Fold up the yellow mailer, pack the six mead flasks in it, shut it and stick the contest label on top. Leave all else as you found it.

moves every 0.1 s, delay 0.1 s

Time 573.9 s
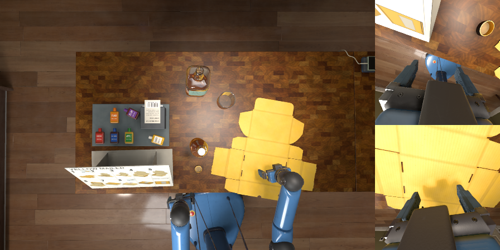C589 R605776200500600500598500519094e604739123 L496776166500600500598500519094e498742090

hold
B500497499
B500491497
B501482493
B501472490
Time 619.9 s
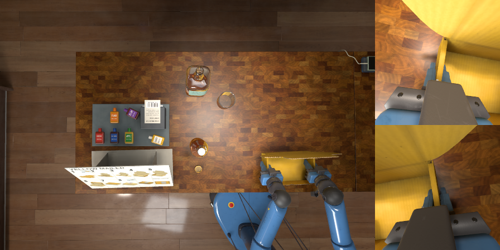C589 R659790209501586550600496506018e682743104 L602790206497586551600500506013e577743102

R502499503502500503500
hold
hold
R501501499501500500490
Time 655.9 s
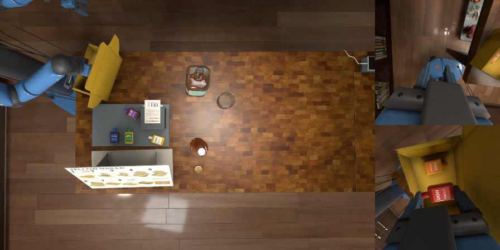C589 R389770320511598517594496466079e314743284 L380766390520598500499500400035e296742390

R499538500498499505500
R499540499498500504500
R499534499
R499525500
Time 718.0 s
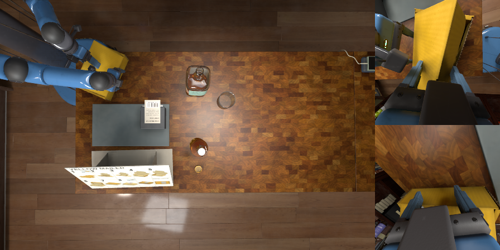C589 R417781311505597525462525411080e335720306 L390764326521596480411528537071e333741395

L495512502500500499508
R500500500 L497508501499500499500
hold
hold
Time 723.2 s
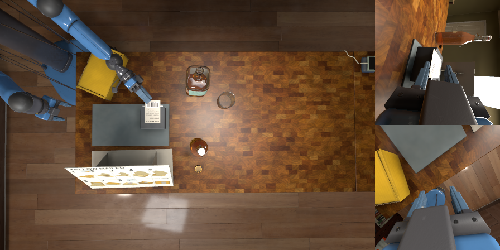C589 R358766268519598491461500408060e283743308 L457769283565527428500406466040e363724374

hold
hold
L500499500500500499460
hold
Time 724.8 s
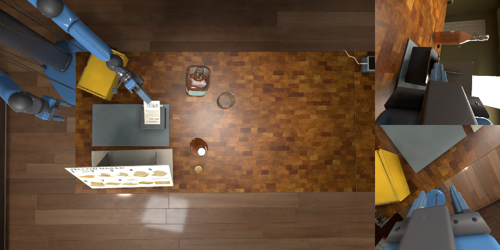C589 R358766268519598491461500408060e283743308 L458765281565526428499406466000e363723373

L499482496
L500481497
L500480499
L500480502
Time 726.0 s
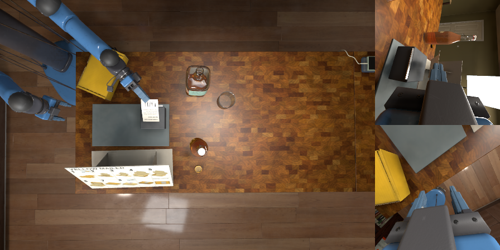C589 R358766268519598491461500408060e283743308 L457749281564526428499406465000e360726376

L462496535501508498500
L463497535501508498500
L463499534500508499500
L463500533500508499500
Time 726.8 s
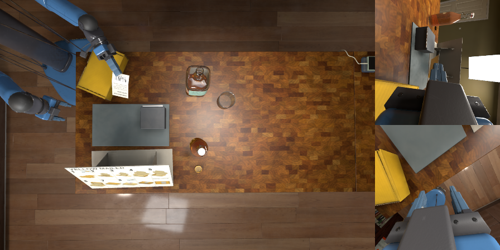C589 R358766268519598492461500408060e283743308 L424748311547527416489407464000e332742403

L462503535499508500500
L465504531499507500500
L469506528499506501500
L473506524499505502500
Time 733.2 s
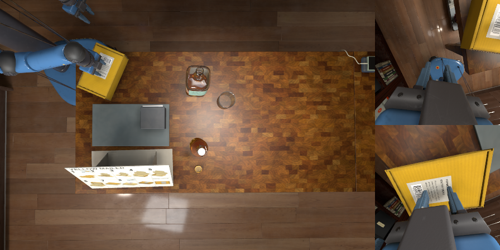C589 R397773322504600500461502408047e317733316 L385766381519598492457500410035e308742416

R499508502
R501500506
R503496511
R505500511
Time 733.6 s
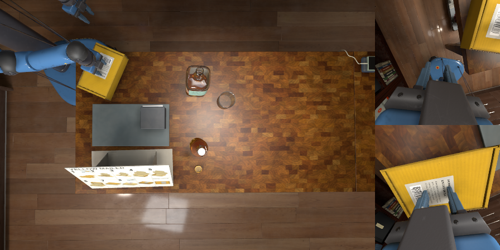C589 R397775324503600499461500408047e317733317 L385766381519598492457500410035e308742416

R505505509
R504500509
R504496512
R505500511
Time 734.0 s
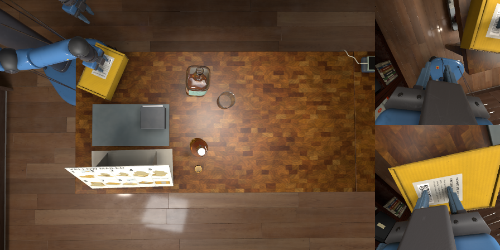C589 R398775328503600499461500408047e319731318 L385766381519598492457500410035e308742416

R504507507
R502505503
R501505502
hold
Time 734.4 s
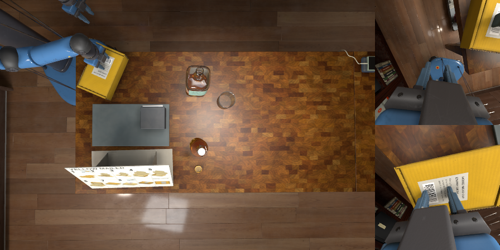C589 R400775330503600499461500408047e320730320 L385766381519598492457500410035e308742416

hold
R500490502501499502500 L502501501500500500540
R500476501502499502540 L501500501500500500540
R498469494502500494540 L501500500500500500540
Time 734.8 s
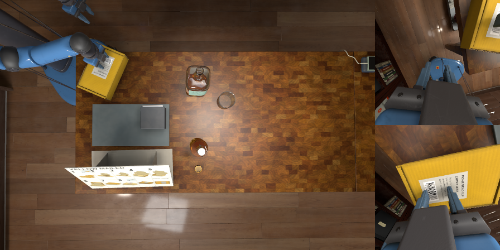C589 R400772331501600500461500408047e321730320 L385766381519598492457500410038e308742416

R490470485502500487540 L500500500500500500540
R477471471501500483540 L498499499500500500534
R466472458499500483537
R460474451498501485500
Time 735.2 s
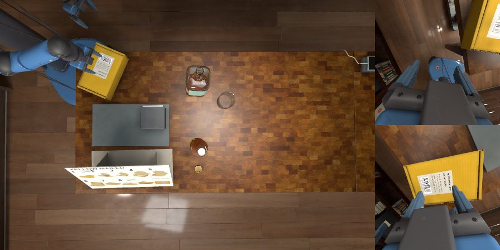C589 R396760324518598502462509408072e312735316 L385766381518598492457500410088e308742416

R461478452496501488500
R469485462496501492500
R478490474496501495500 L501500501
R489495486
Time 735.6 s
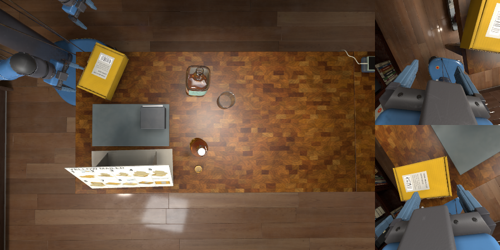C589 R378750303537593498463512408094e293741311 L385766381519598492457500410093e308742416

hold
hold
hold
hold
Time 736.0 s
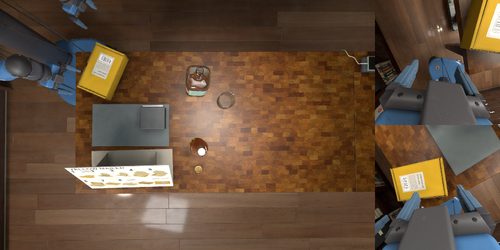C589 R377749301538592496463511408094e290742311 L385766381518598492457500410093e308742416

hold
hold
hold
hold
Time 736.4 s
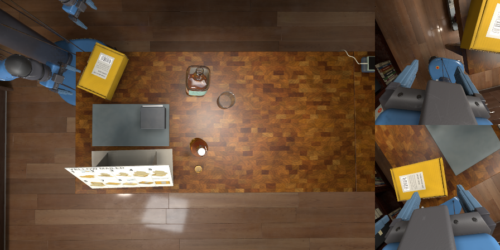C589 R377749301538592496463511408094e290742311 L385766381519598492457500410093e308742416

hold
hold
hold
hold
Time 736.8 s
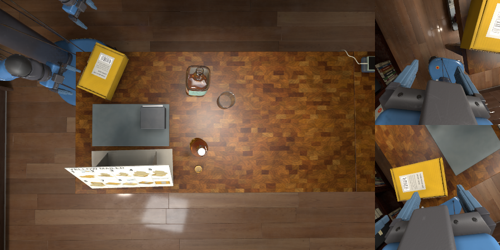C589 R377749301538592496463511408094e290742311 L385766381519598492457500410093e308742416

done
